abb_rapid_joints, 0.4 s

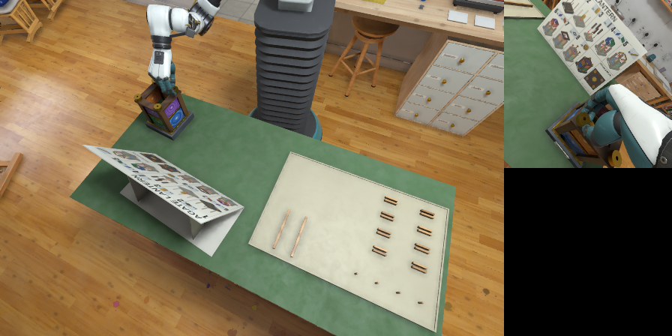R joints 19 38 114 37 -88 13, 498 -373 169, 1 1 -100, 100 4 1, 10, tips 9 34 123, 23 63 126, 7 57 123, -10 43 56, -22 42 51. Torso joints 352. Base. Camera 1091 94 823, -45 -14 -88, -23 97 -4
MoveAbsJ [18.8,38.4,113.8,37.1,-88.2,12.6], vmax, fine, tool0;
g_MoveTo 10.5;
Set_thumb [8.9,34.5,122.5];
Set_index [22.7,62.6,125.7];
Set_middle [7.0,57.3,123.2];
Set_ring [-10.1,42.6,55.8];
Set_little [-21.7,41.5,51.0];
Set_torso [352.1];
Set_base [0.0,0.0,0.0];

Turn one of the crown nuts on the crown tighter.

MoveAbsJ [18.9,39.6,113.3,40.8,-87.3,9.2], vmax, fine, tool0;
g_MoveTo 0.0;
Set_thumb [27.7,65.2,107.3];
Set_index [19.6,37.9,114.7];
Set_middle [6.0,51.7,120.6];
Set_ring [-10.2,43.4,55.9];
Set_little [-21.0,40.7,51.8];
Set_base [0.0,-0.1,0.0];
